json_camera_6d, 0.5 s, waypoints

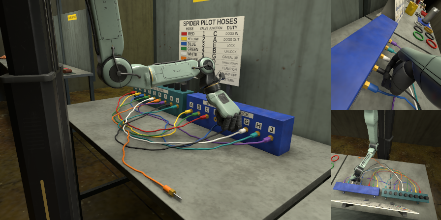R 242 79 990, 4 86 51, 59 39 -71, 0, tips 22 51 128, 24 70 129, 8 53 78, -13 51 69. Base. Camera 415, 0 -96 -29
{"arm": {"position": [0.242, 0.079, 0.990], "rotation": [0.806, -0.330, 0.492, 0.591, 0.390, -0.706], "gripper": 0.000, "thumb": [0.022, 0.051, 0.128], "index": [0.024, 0.070, 0.129], "middle": [0.008, 0.053, 0.078], "ring": [-0.013, 0.051, 0.069]}, "base": [0.000, 0.000, 0.000]}

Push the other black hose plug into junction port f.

{"arm": {"position": [0.241, 0.073, 0.987], "rotation": [0.802, -0.330, 0.498, 0.596, 0.390, -0.702], "gripper": 0.011, "thumb": [0.022, 0.035, 0.128], "index": [0.023, 0.077, 0.130], "middle": [0.007, 0.053, 0.089], "ring": [-0.013, 0.049, 0.079]}, "base": [0.000, 0.000, 0.000]}
